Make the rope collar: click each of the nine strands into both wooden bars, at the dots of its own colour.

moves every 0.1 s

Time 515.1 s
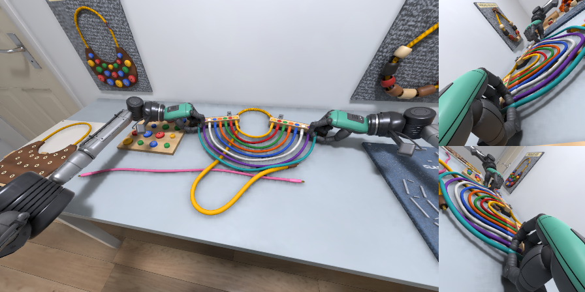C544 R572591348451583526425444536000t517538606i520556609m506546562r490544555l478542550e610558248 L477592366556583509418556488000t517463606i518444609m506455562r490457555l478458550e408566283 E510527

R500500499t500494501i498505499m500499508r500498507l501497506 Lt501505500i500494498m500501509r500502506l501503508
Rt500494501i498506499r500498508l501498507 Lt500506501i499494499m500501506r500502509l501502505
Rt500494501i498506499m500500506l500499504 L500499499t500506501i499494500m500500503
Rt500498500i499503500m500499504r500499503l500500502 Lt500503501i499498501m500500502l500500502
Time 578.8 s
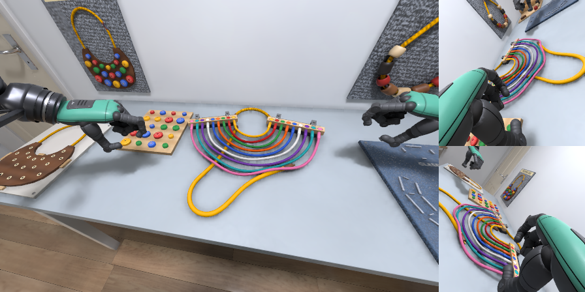C544 R584564321451583527426444536025t516520606i517575608m507544574r490540566l478539559e614569228 L444564319528596510410530469025t517481606i516426608m507457574r490459566l479461560e371525234 E510527

hold
hold
hold
hold
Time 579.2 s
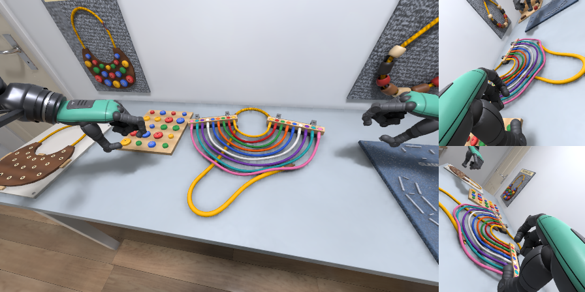C544 R584564321451583527426444536025t516520606i517575608m507544574r490540566l478539559e614569228 L444564319528596510410530469025t517481606i516426608m507457574r490459566l479461560e371525234 E510527

hold
hold
hold
hold
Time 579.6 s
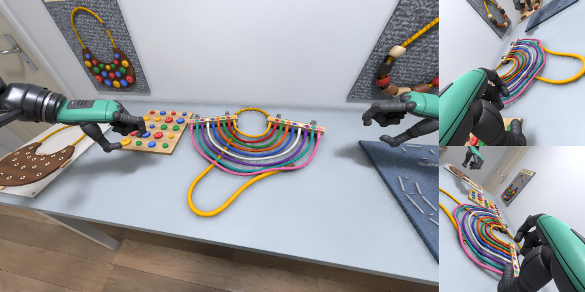C544 R584564321451583527426444536025t516520606i517575608m507544574r490541566l478539559e614569228 L444564319528596510410530469025t517481606i516426608m507457574r490459566l479461560e371525234 E510527

done
